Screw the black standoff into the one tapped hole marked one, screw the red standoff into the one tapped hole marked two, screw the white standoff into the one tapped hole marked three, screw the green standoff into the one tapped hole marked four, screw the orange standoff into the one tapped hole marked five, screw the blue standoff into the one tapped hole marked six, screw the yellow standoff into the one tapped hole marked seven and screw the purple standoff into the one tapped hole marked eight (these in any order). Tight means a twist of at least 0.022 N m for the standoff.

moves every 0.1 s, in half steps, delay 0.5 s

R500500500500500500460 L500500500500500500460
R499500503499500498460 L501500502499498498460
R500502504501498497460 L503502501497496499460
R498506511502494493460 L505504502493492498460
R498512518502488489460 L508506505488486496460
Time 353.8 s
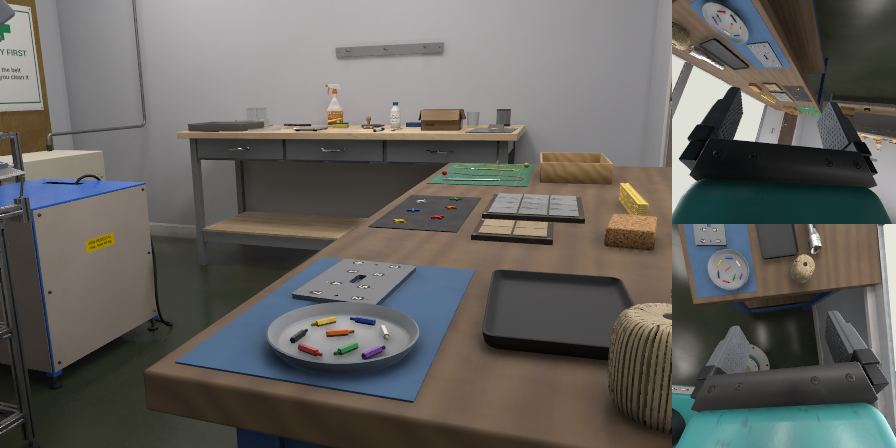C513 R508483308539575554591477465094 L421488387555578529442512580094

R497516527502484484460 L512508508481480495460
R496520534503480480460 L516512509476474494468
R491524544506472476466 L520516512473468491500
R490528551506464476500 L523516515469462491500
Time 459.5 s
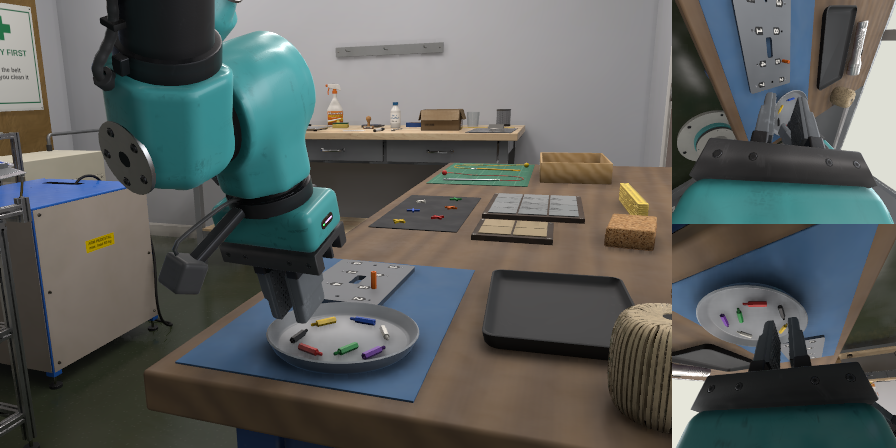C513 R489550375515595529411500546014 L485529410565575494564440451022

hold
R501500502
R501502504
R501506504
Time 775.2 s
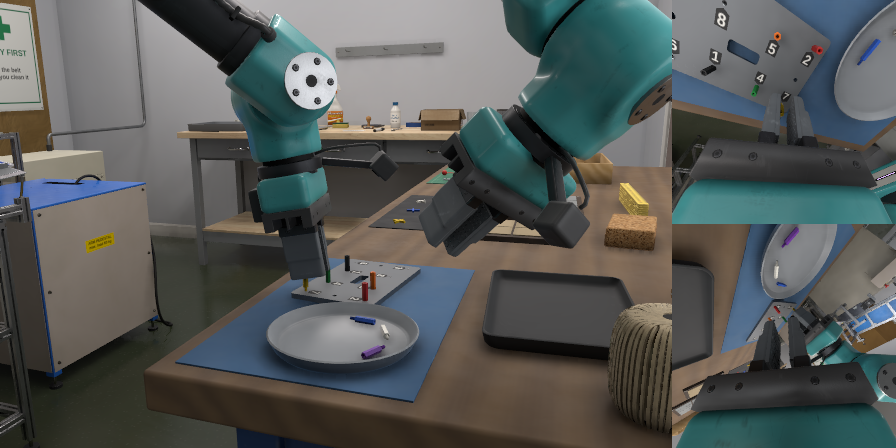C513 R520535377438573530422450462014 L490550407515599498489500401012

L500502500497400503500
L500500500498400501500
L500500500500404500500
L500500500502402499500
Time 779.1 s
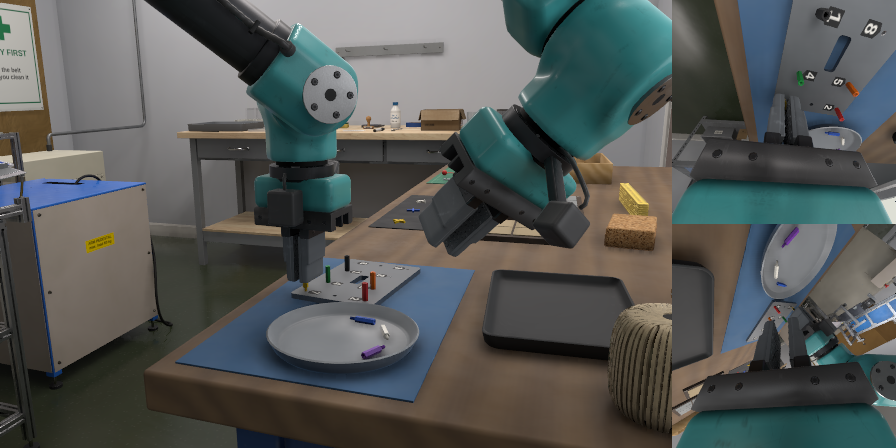C513 R520535377438573530422450462014 L488551408500600500585500447004

L500500500500606500500
L500500500500606500500
L500500500500606500500
L500500500500604500500
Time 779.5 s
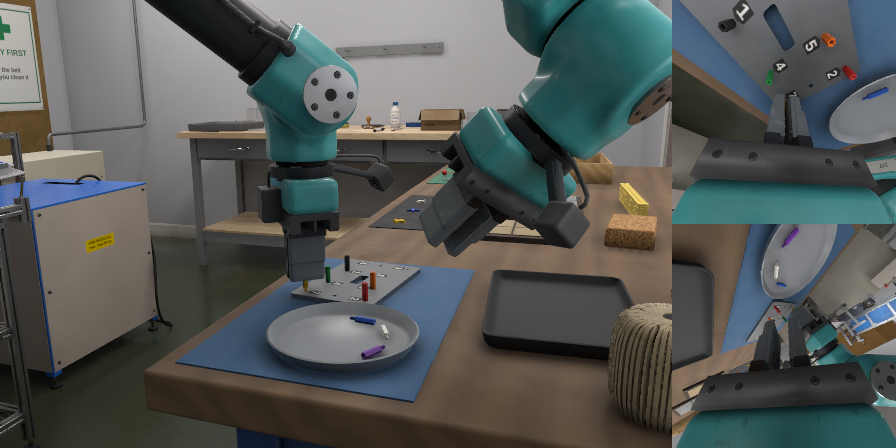C513 R520535377438573530422450462014 L488551408500600500522500402004

L500500500500604500500
L500500500500604500500
L500500500500606500500
L500500500500606500500
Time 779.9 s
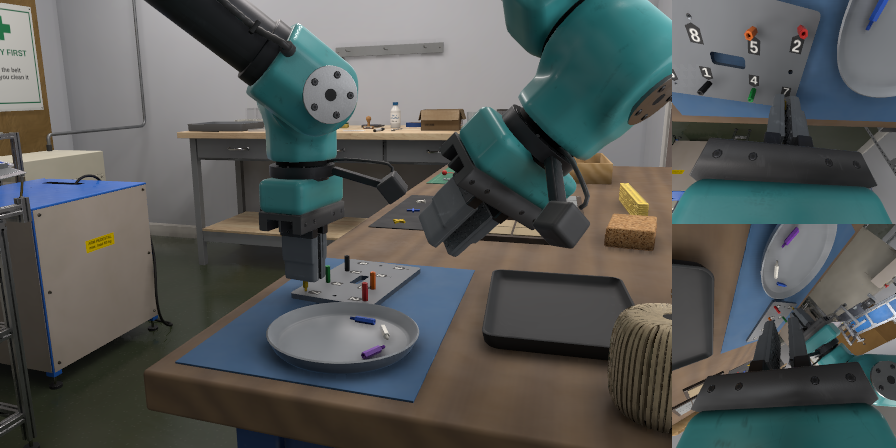C513 R520535377438573530422450462014 L488551408500600500445500417004

L501500502500604500500
L501500502500604500500
L500500500500604500500
L500500500500586500500
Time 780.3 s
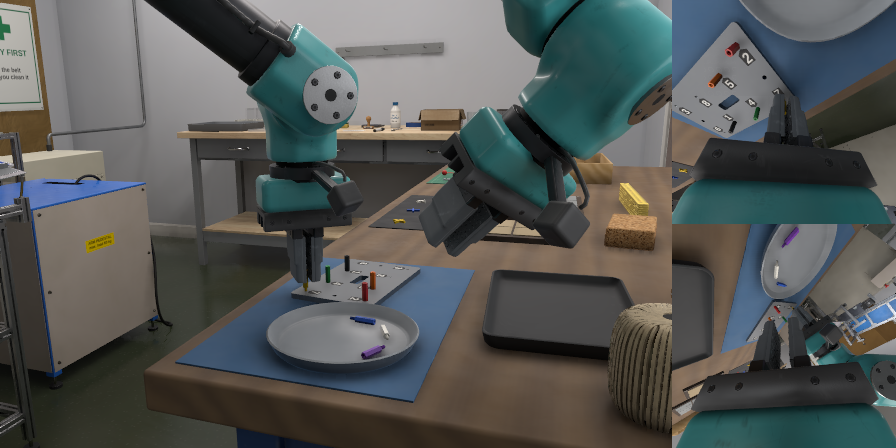C513 R520535377438573530422450462014 L488551408500600500404500471004

L500500500500564500500
L500500500498536501500
L500500500500514500500
hold
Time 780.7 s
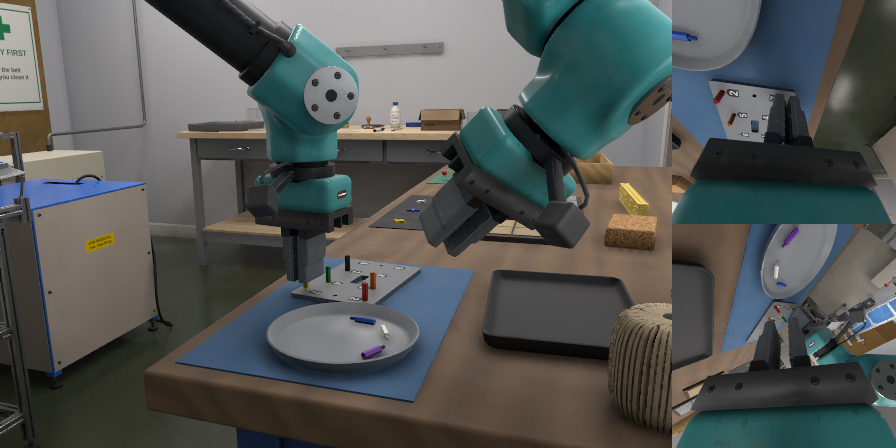C513 R520535377438573530422450462014 L488551408500600500418500557004

hold
L500500500500480500510
L500500500500456500508
L500500500500428500500
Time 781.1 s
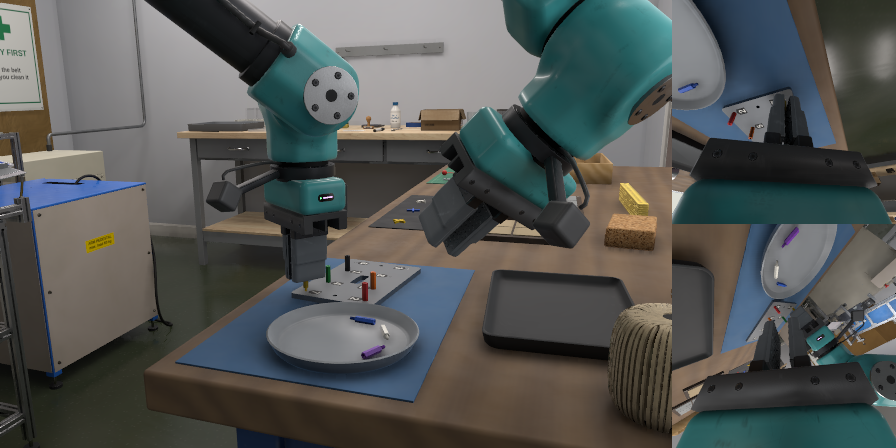C513 R520535377438573530422450462014 L488551408499600500447500585004

L500500500500406500500
L500500500500398500500
L500500500500394500500
L500500500500394500500
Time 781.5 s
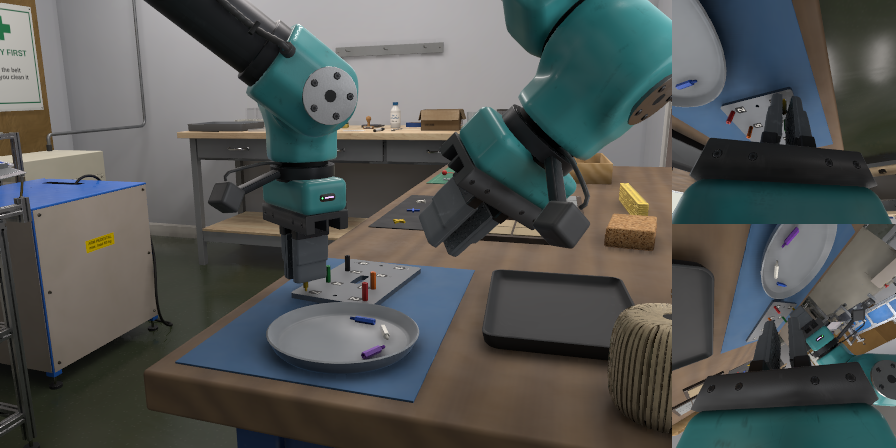C513 R520535377438573530422450462014 L488551408500600501439499579013

L500500500502396499500
L500500500502396499500
L500500500500394500500
L500500500500394500500
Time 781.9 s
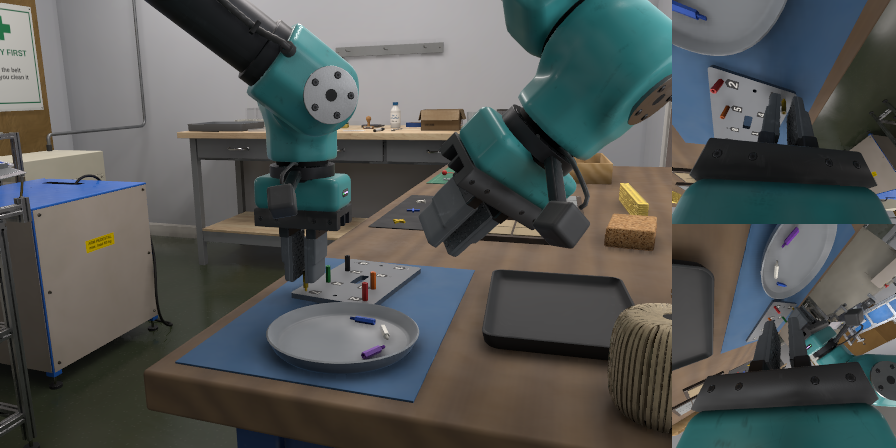C513 R520535377438573530422450462014 L488551408500600500402500521012

L500500500500394500500
L500500500500396500500
L500500500500394500500
L500500500500396500500
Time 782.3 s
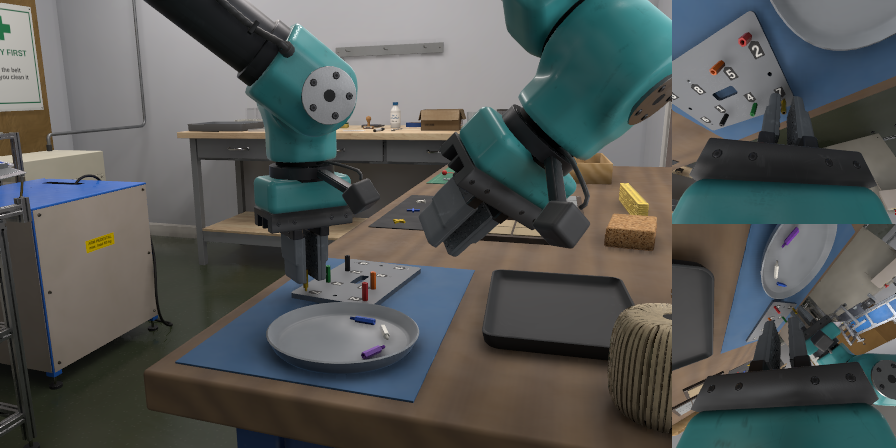C513 R520535377438573530422450462014 L488551408500600501417501445012

L500500500500396500500
L500500500500394500500
L500500500500396500500
L500500500500394500500
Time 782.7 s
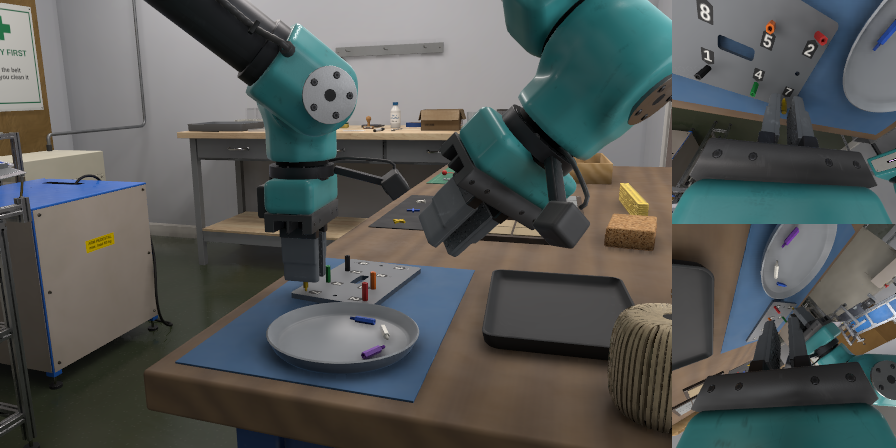C513 R520535377438573530422450462014 L488551408500600500482500402012

L500500500500396500500
L500500500500396500500
L500500500500396500500
L500500500500394500500
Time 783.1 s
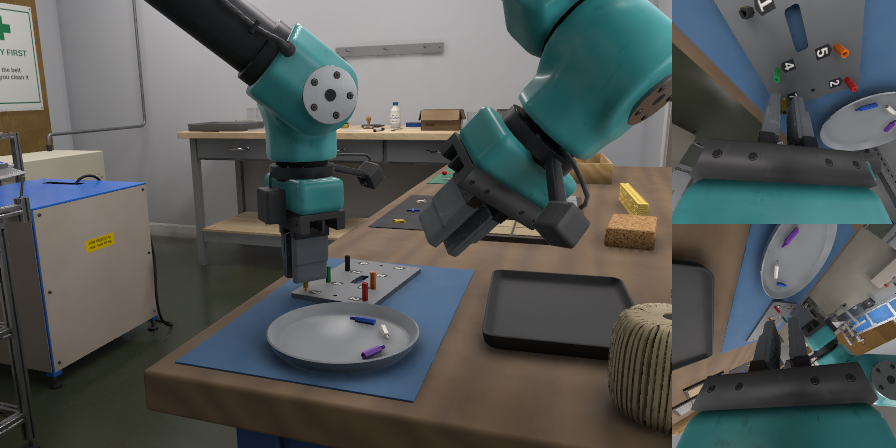C513 R520535377438573530422450462014 L488551408500600500549500413012

L500500500500396500500
L500500500500396500500
L500500500501396502500
L500500500501396502500
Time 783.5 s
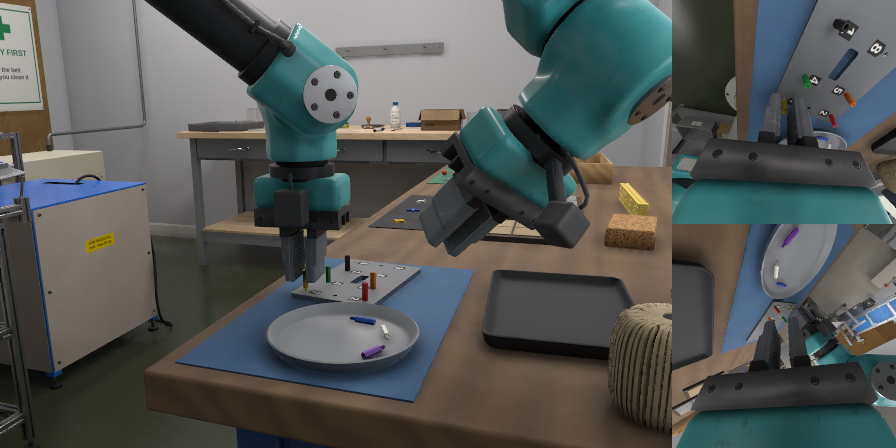C513 R520535377438573530422450462014 L488551408500600500599500484012

L500500500502396499500
L500500500502394499500
L500500500500412500500
L500500500500436500496
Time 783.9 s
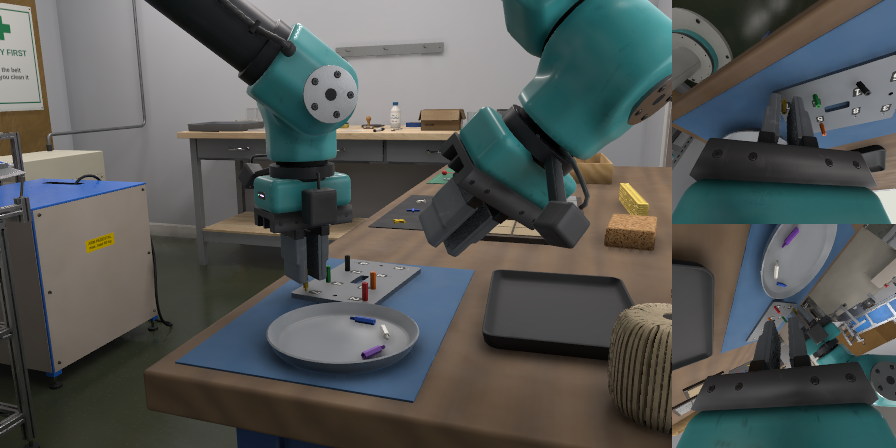C513 R520535377438573530422450462014 L488551408500600500580500559012

L500500500500478500500
L500500500500520500500
L500500500500560500500
L500500500500588500500
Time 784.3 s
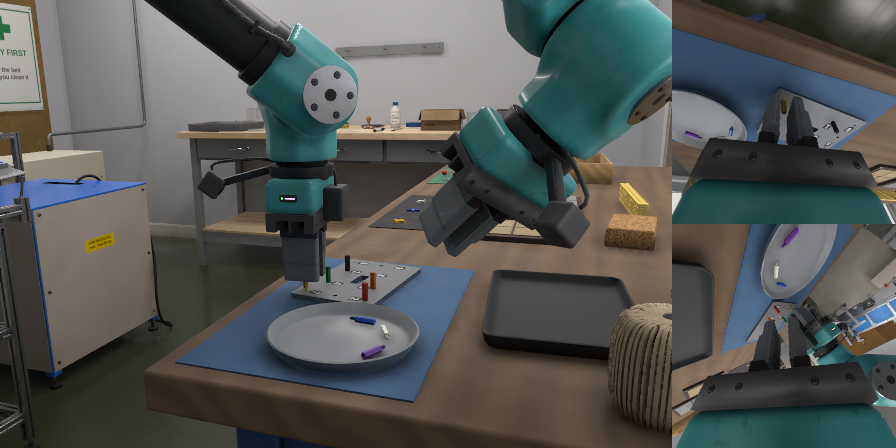C513 R520535377438573530422450462014 L488551408500600500524500597012

L500500500500600500500
L500500500500602500497
L500500500500606500500
L500500500498604501500
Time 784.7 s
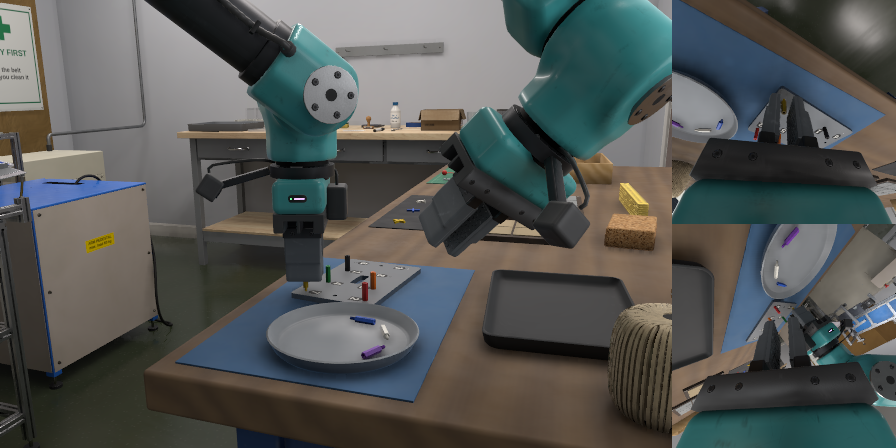C513 R520535377438573530422450462014 L488551408500600500511500599012

L500500500498606501500
L500500500500604500500
L500500500500604500504
L500500500498604501500
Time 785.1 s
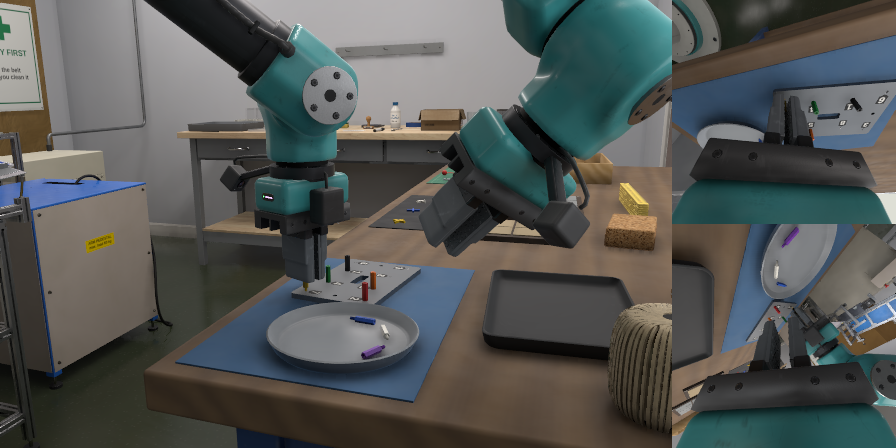C513 R520535377438573530422450462014 L488551408500600501569500572005

L500500500498604501500
L500500500500606500500
L500500500500606500500
L500500500500606500500
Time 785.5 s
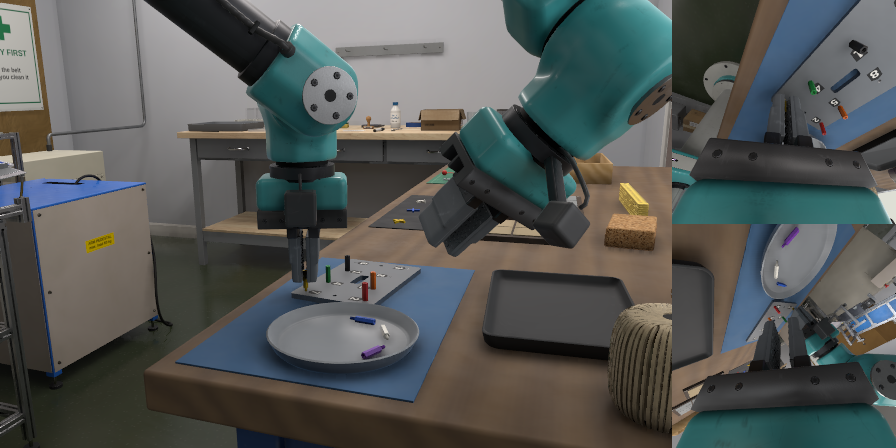C513 R520535377438573530422450462014 L488551408500600501600500491004

L500500500500604500500
L500500500500606500500
L498500501500604500500
L498500501500604500500
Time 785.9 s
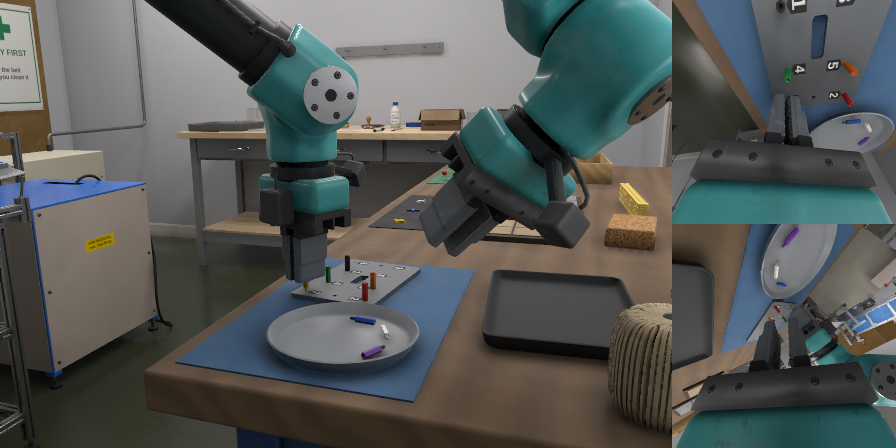C513 R520535377438573530422450462014 L488551408500600500563500422004

L500500500500606500500
L500500500501606502500
L500500500500606500500
L500500500498604501500
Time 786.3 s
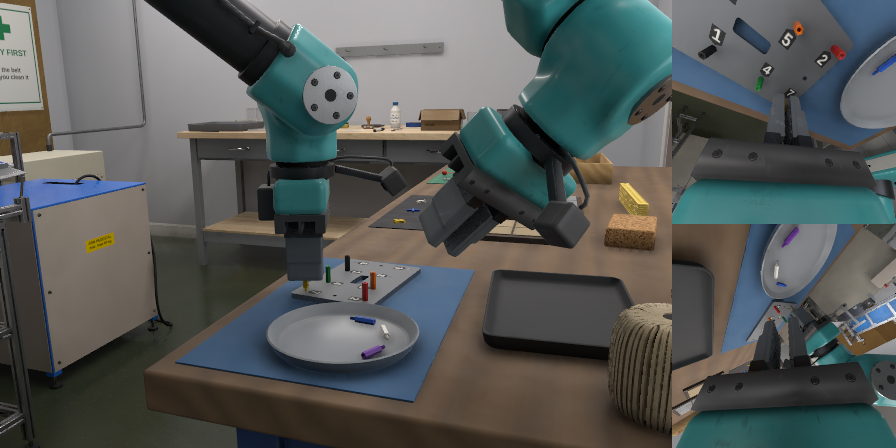C513 R520535377438573530422450462014 L488551408500600500488500401004

L500500500500606500500
L500500500500606500500
L502500499500606500500
L502500499500604500500
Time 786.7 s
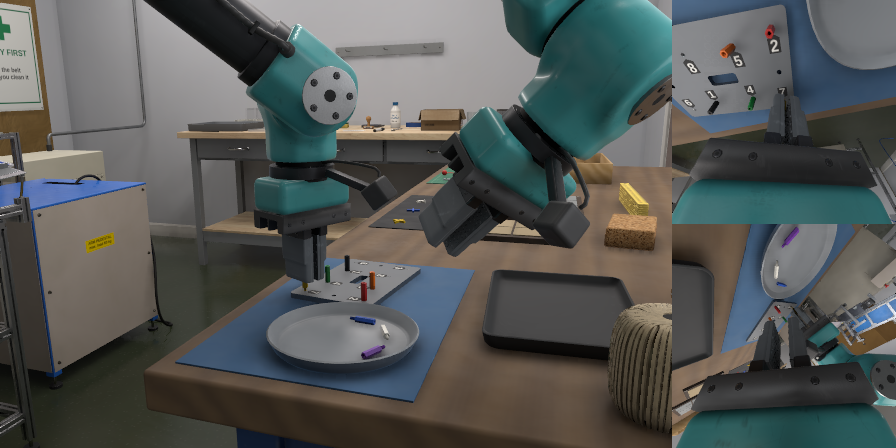C513 R520535377438573530422450462014 L488551408500600501421500439004

L500500500499604498500
L500500500500594500500
L500500500500572500500
L500500500498544501500
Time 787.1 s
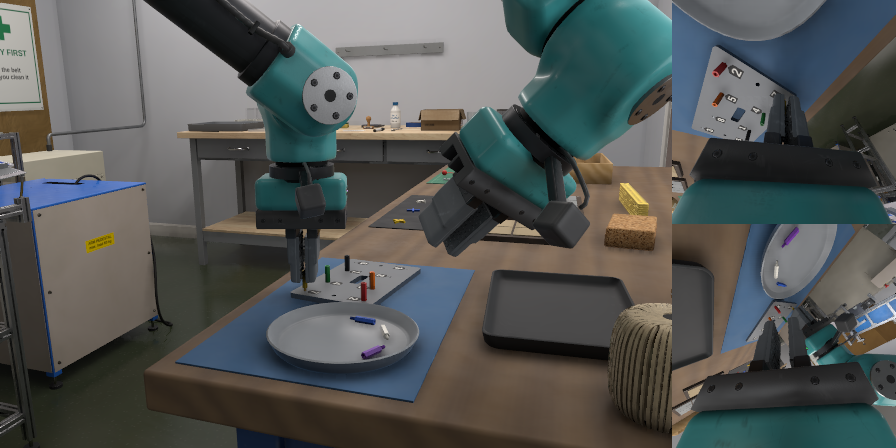C513 R520535377438573530422450462014 L488551408500600500401500515004

hold
L500500500500504500500
hold
hold
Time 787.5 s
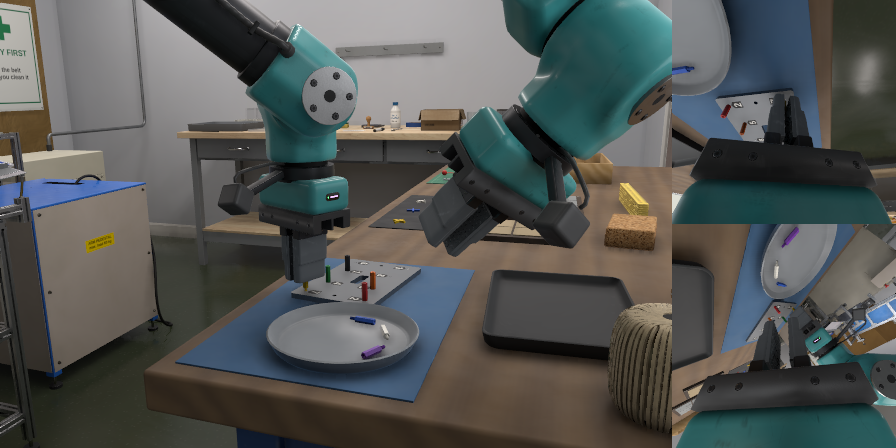C513 R520535377438573530422450462014 L488551408500600501431500572004

L500500500500480500510
L500500500500458500508
L500500500500430500500
L500500500500406500500
L500500500502396499500
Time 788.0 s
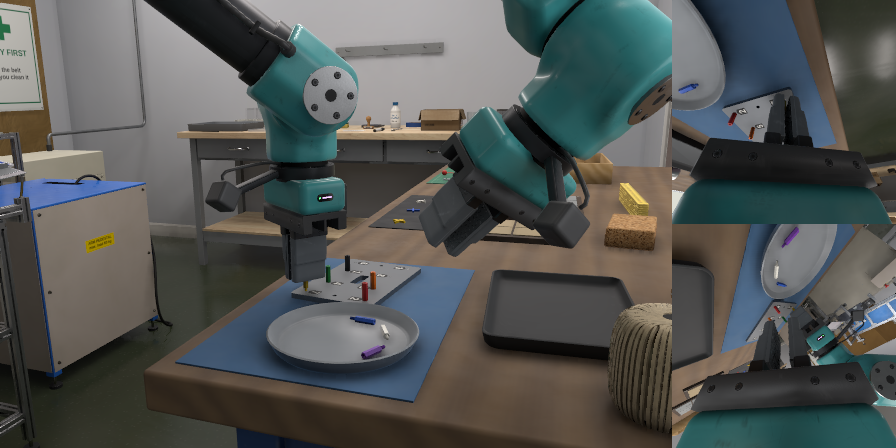C513 R520535377438573530422450462014 L488551408500600500447500585004

L500500500503396501500
L500500500500396500500
L500502500500396500500
L500500500500394500500
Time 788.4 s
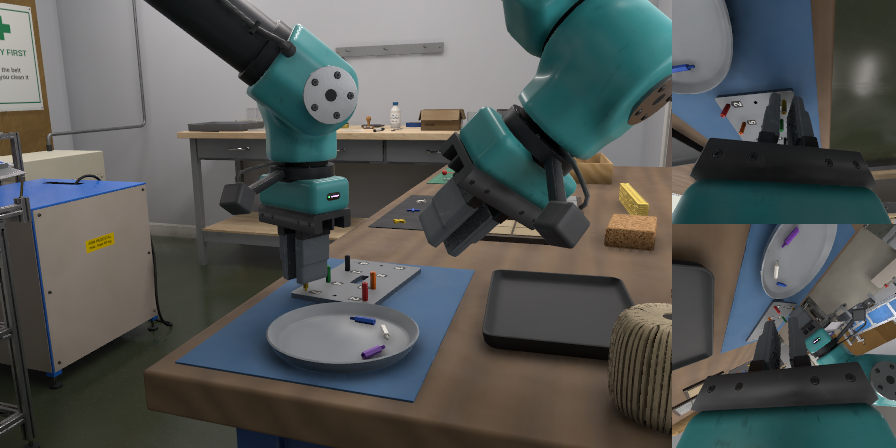C513 R520535377438573530422450462014 L488551408500600500424500565012

L500500500500396500500
L500500500500396500500
L500500500500394500500
L500500500500396500500
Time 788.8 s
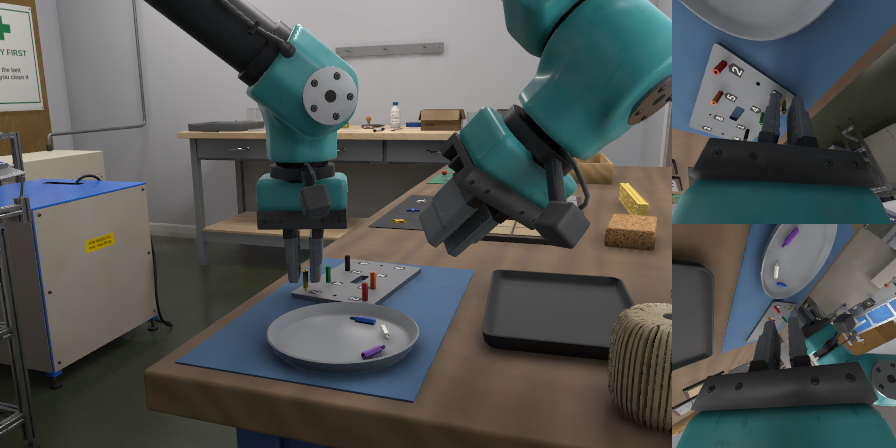C513 R520535377438573530422450462014 L488552408500600500400500491012

L500500500500396500500
L500500500500396500500
L500500500500396500500
L500500500501394502500
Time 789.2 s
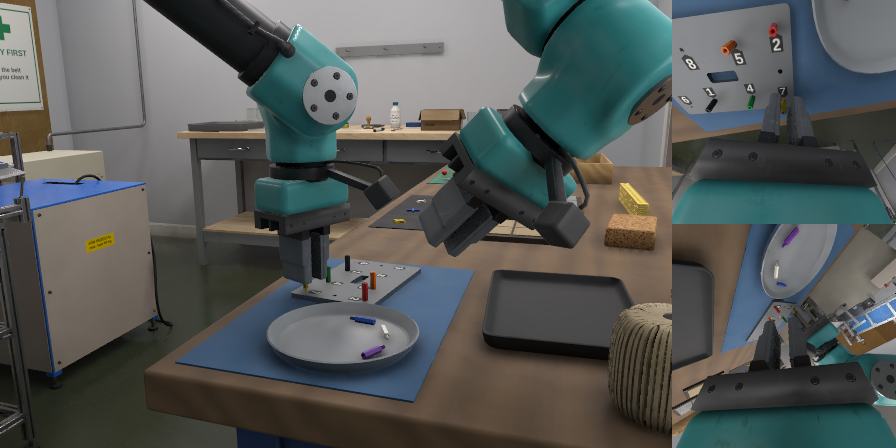C513 R520535377438573530422450462014 L488552408500600500437500422012

L500500500501396502500
L500500500502396499500
L500500500502396499500
L500500500500394500500
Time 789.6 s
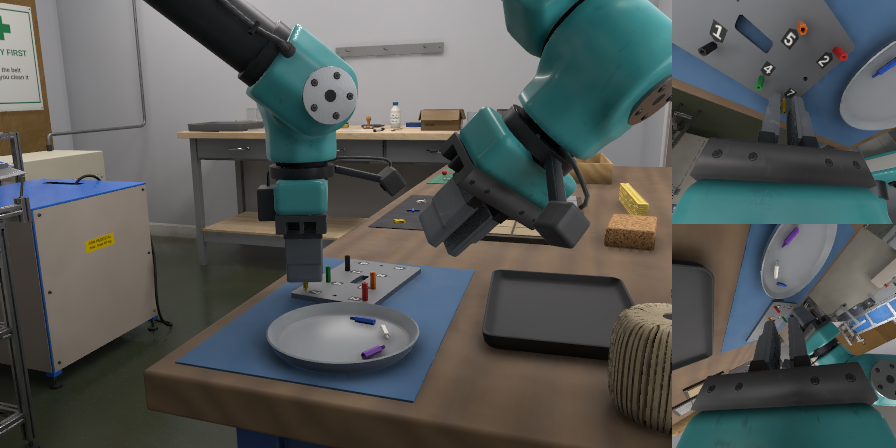C513 R520535377438573530422450462014 L488552408500600500511500401012

L500500500500394500500
L500500500500396500500
L500500500500396500500
L500500500502396499500
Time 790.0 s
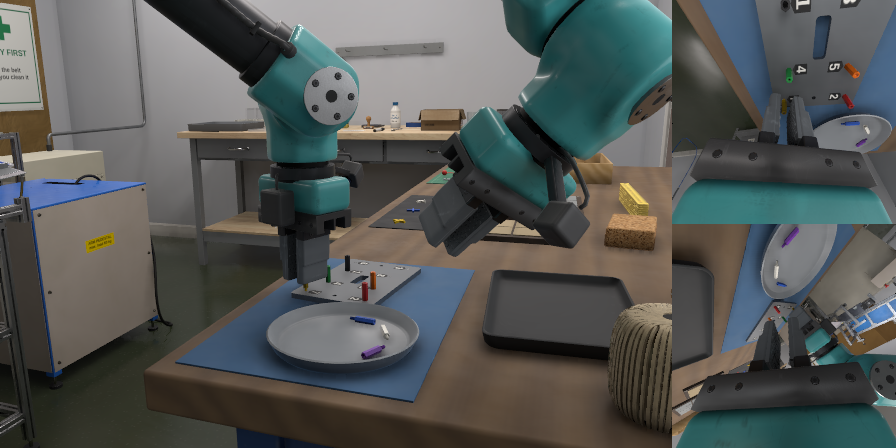C513 R520535377438573530422450462014 L488552408499600500573501431012

L500500500502396499500
L500500500500396500500
L500500500500394500500
L500500500502396499500
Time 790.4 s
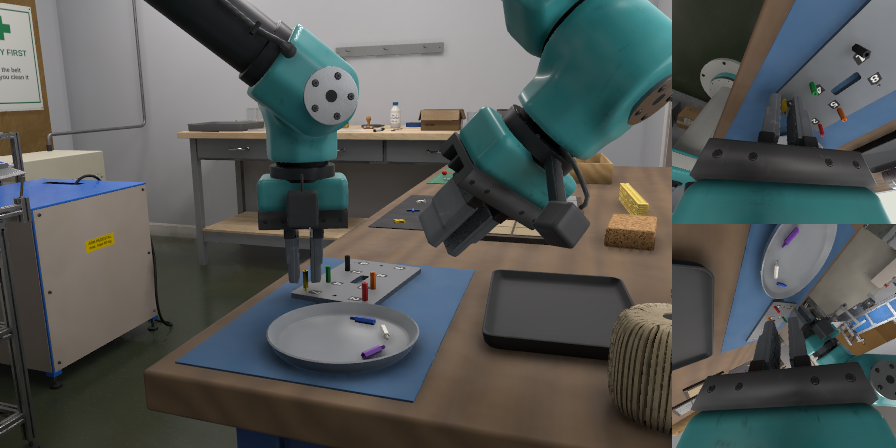C513 R520535377438573530422450462014 L488552408500600500599500515012

L500500500502414499500
L500500500500440500496
L500500500500478500500
L500500500500520500497
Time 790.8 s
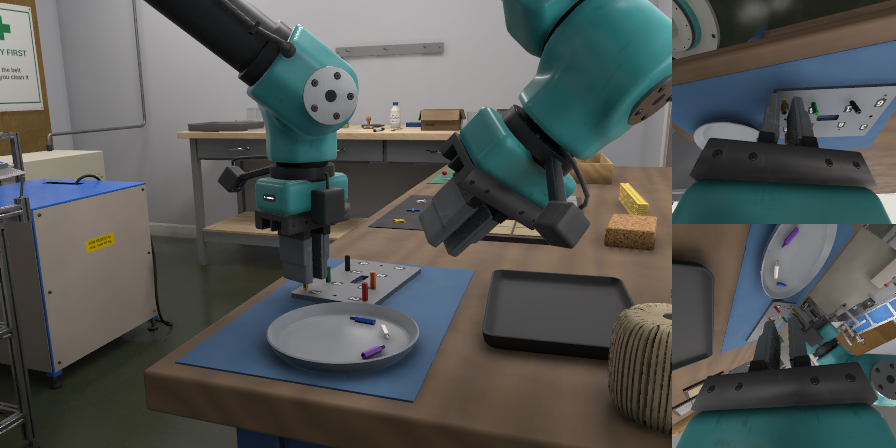C513 R520535377438573530422450462014 L488552408500600500559500581012

L500500500500558500497
L500500500500588500500
L500500500498602501500
L500500500498606501500
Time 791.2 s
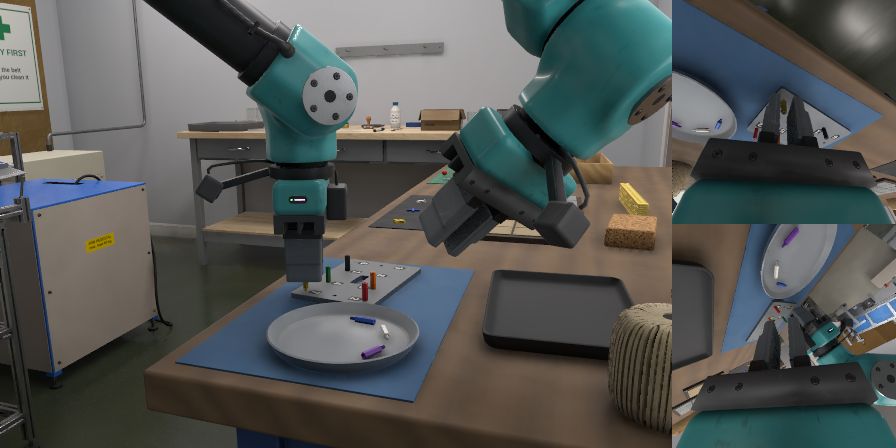C513 R520535377438573530422450462014 L488552408500600500499500600010

L500500500500604500504
L500500500500604500500
L500500500500604500500
L500500500498604501500
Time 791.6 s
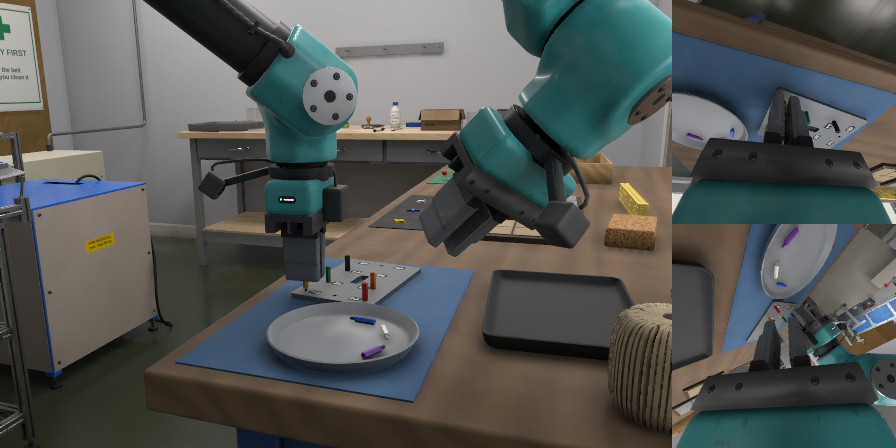C513 R520535377438573530422450462014 L488552408500600501526499596005

L500500500498604501500
L500500500500604500500
L500500500500604500500
L500500500500604500500
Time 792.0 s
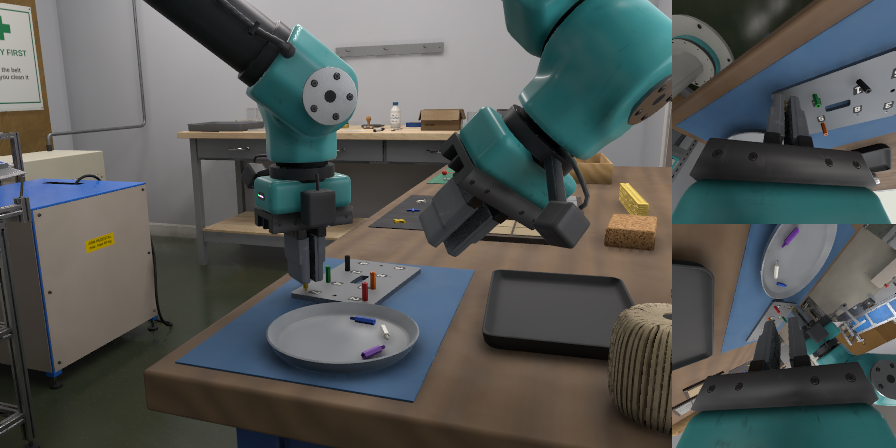C513 R520535377438573530422450462014 L488552408500600501592500539005

L500500500500604500500
L500500500500604500500
L500500500500606500500
L500500500500604500500
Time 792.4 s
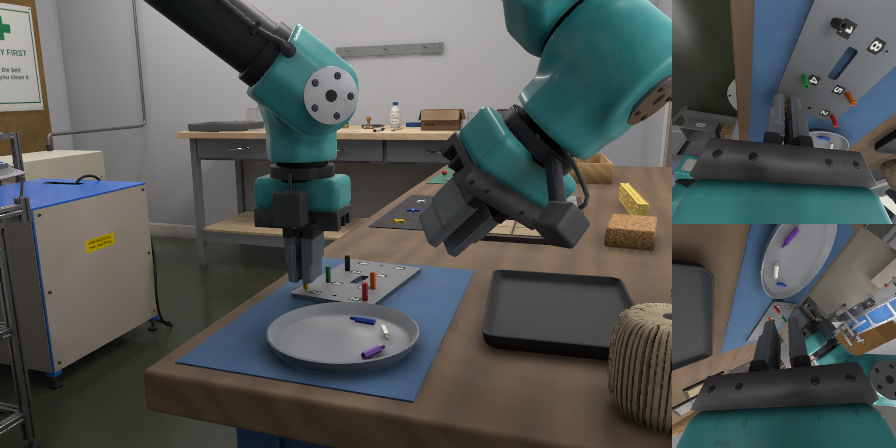C513 R520535377438573530422450462014 L488552408500600500592500461005

L500500500500606500500
L500500500500604500500
L500500500500604500500
L500500500500604500500
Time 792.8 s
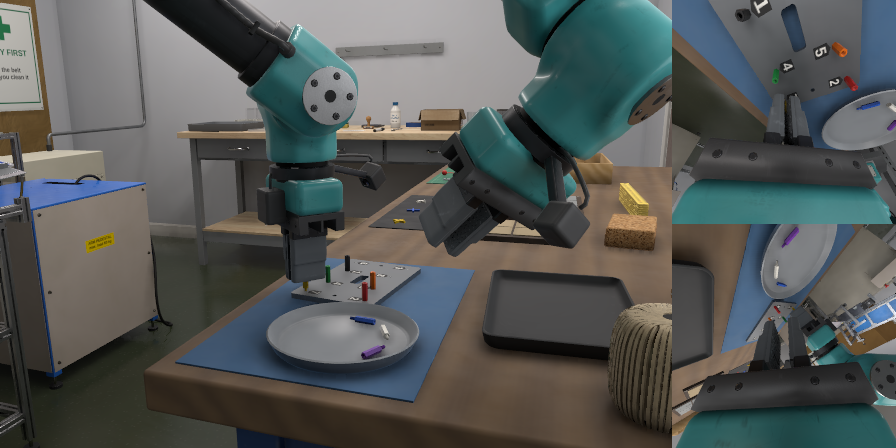C513 R520535377438573530422450462014 L488552408500600500546500411005

L500500500500606500500
L500500500500606500500
L500500500500606500500
L500500500500604500500
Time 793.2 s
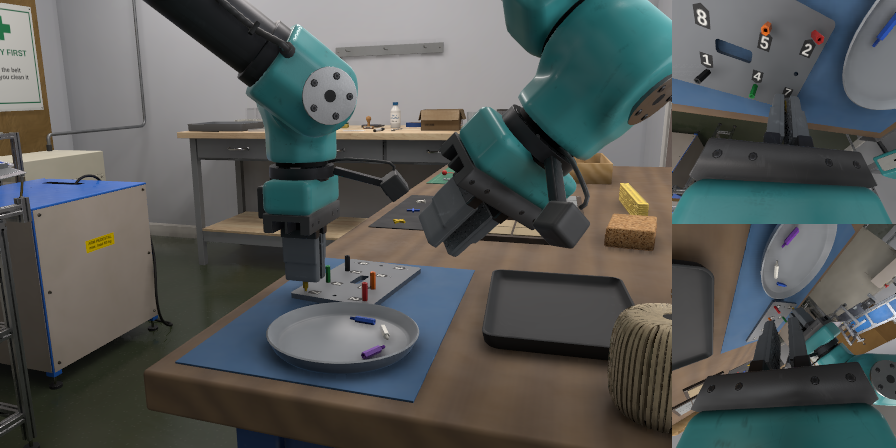C513 R520535377438573530422450462014 L488552408500600500459500409005

L500500500500606500500
L500500500500604500500
L500500500500606500500
L500500500500594500500
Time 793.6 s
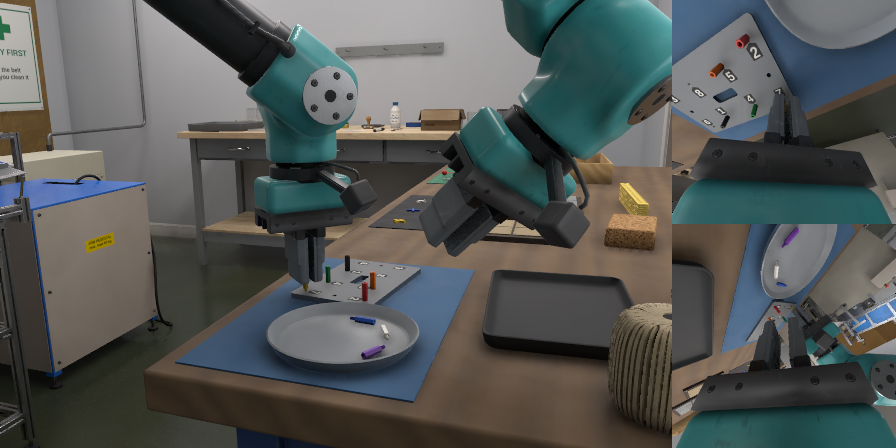C513 R520535377438573530422450462014 L488552408500600500406500466005

L500500500500570500500
L500500500500544500500
L500500500500520500500
hold
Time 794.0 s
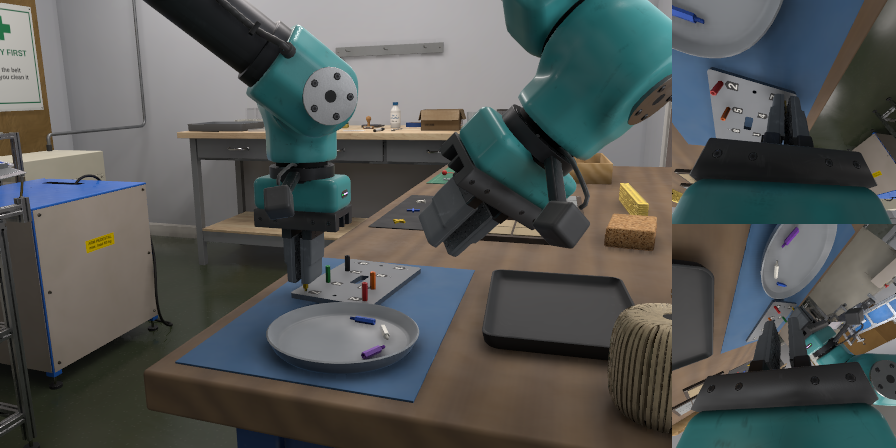C513 R520535377438573530422450462014 L488552408500600500409500542005

hold
L500500500500480500510
L500500500500456500507
L500500500500428500500
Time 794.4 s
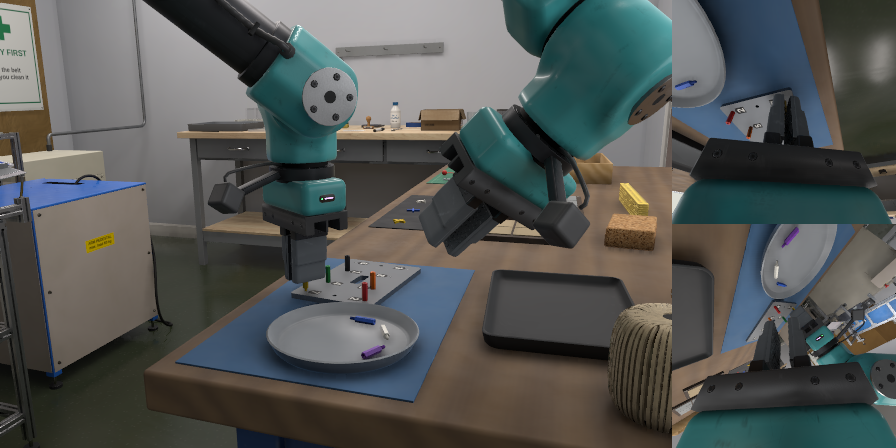C513 R520535377438573530422450462014 L488552408500600501445499583005

L500500500500406500500
L500500500500396500500
L500500500500396500500
L500500500500394500500
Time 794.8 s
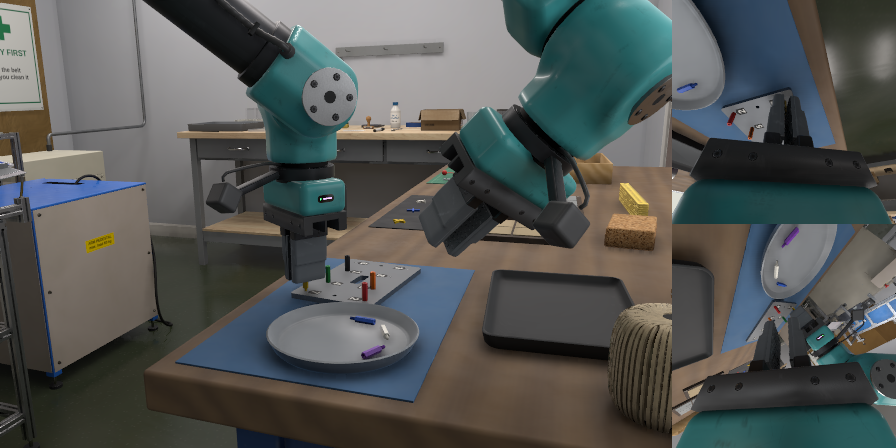C513 R520535377438573530422450462014 L488552408500600501442499582005

L500500500502396499500
L500500500502394499500
L500500500500394500500
L500500500500396500500
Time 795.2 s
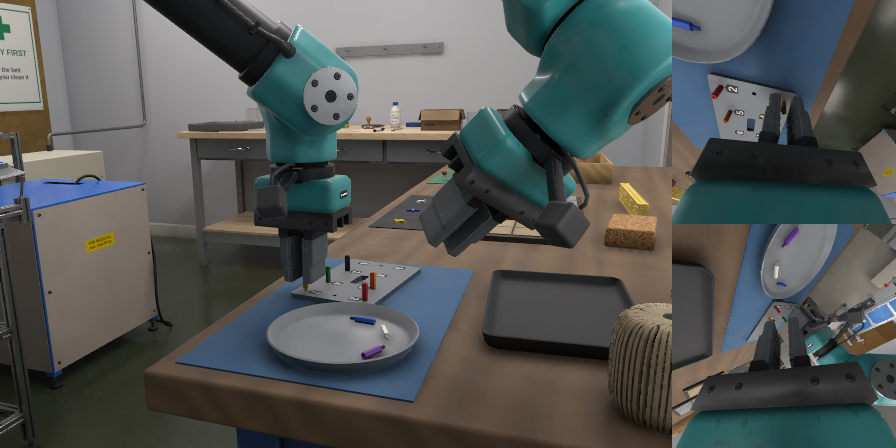C513 R520535377438573530422450462014 L488552408500600500405500530012

L500500500500394500500
L500500500500396500500
L500500500500396500500
L500500500500396500500
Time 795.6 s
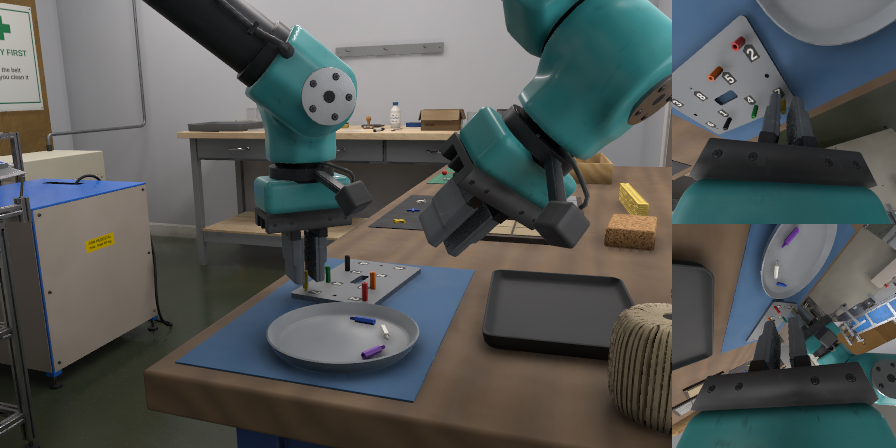C513 R520535377438573530422450462014 L488552408500600501412501452012

L500500500500394500500
L500500500500394500500
L500500500500396500500
L500500500500396500500
